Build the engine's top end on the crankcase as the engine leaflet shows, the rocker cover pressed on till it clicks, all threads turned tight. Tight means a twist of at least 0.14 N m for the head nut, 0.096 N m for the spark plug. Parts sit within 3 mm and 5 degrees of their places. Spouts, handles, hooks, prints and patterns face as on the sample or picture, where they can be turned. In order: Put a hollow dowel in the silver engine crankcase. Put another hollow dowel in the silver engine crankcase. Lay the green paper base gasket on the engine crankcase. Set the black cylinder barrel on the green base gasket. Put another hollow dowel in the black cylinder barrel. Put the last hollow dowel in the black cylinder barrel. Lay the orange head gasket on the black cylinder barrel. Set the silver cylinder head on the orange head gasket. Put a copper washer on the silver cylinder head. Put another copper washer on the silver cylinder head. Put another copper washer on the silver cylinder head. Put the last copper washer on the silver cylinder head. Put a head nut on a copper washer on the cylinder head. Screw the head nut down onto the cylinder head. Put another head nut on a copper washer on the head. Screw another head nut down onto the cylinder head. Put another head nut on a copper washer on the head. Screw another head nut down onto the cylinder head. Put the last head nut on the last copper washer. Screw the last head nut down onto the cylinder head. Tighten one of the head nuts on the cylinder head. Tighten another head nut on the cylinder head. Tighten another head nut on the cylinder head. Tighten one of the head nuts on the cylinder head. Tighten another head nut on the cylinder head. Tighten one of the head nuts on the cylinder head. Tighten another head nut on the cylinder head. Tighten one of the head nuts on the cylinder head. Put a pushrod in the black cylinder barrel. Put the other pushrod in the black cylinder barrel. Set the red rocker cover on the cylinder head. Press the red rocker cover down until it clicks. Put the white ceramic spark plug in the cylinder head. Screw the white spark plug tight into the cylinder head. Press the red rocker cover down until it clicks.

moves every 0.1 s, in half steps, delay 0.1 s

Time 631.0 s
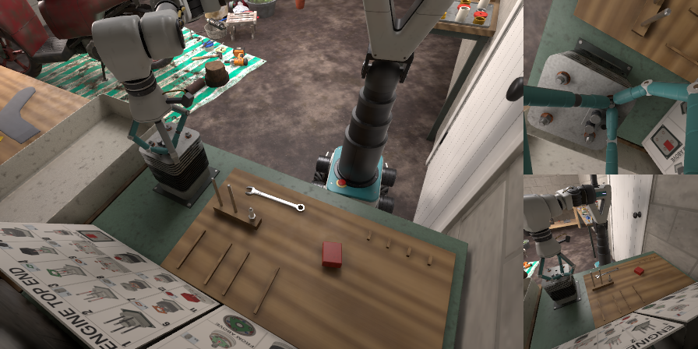C551 R435629367500600500449499414008t500492663i510505668m491507666e442572458

R503506499501522498500
R503506499501538498500
R503506499500536500500
Rt500513493i478492486m516486489
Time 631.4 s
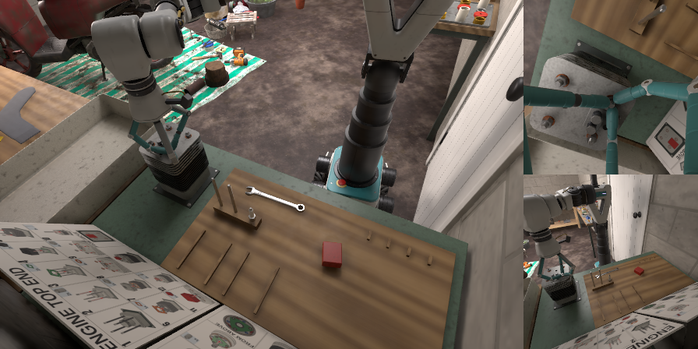C551 R435629367500600499442500419008t500492664i511504668m491508666e442572458

R504506497502510501500
hold
hold
Ri477493486m515485489
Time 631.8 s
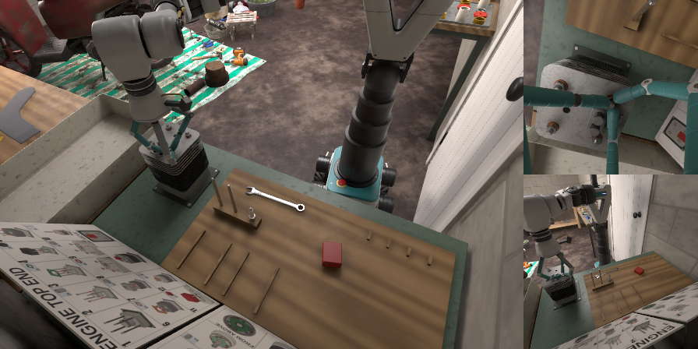C551 R435629367500600500435500424009t500492664i511504668m492508666e442572457

hold
hold
Rt500507497i488496494m508492496
Rt500500501i499500500m501500500
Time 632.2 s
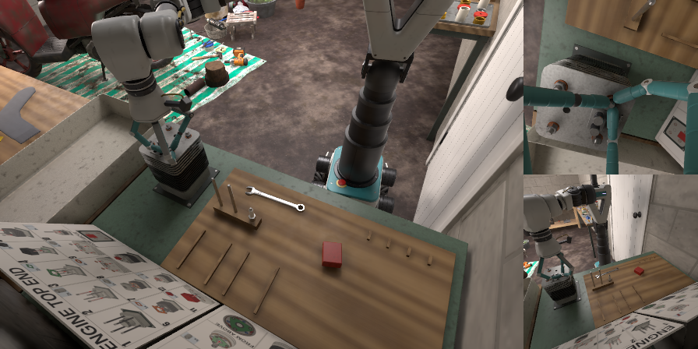C551 R435629367500600500435500424009t500492664i511504668m491508666e442572457

Rt500499500i501500500m499500500
Rt500498500i501501500m499501500
Rt500497500i502501500m498501500
Rt500497501i503502500m497501500
R504500500i503502500
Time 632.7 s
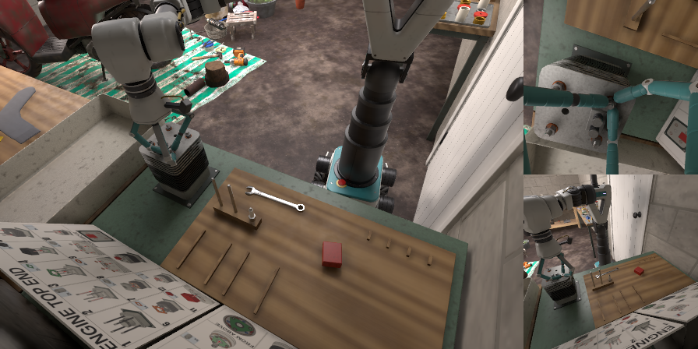C551 R435630367500600500434500425012t500489663i512504668m491509667e442573457

Rt500500501
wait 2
R504482502e499490502
R502466505
R496444525500494500500t500499501i499501500m499499501
